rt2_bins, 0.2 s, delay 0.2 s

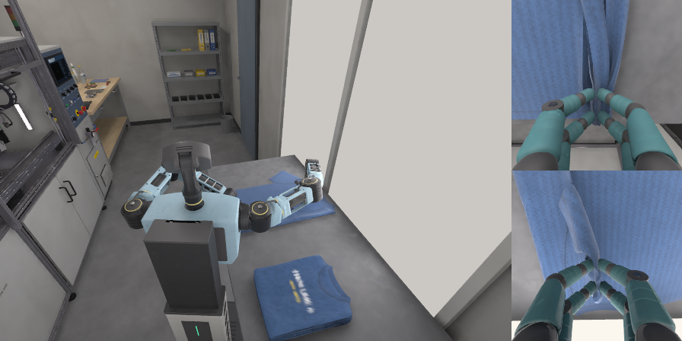R 528 -519 896, 0 0 -100, 96 29 0, 0, tips 18 -9 131, 19 7 131, -19 9 131, -19 -7 132. L 298 -84 849, 0 0 -100, -96 -29 0, 0, tips 18 7 132, 19 -10 131, -19 -8 131, -19 7 132. Base. Camera -570 -239 1810, 83 2 -56, 3 -100 1

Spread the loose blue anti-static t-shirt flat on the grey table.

0 135 130 118 128 128 128 255 128 128 128 128 128 128 128 128 128 128 128 128 127 128 127 128 128 128 255 128 128 128 128 128 128 128 128 128 128 128 128 128 128 128
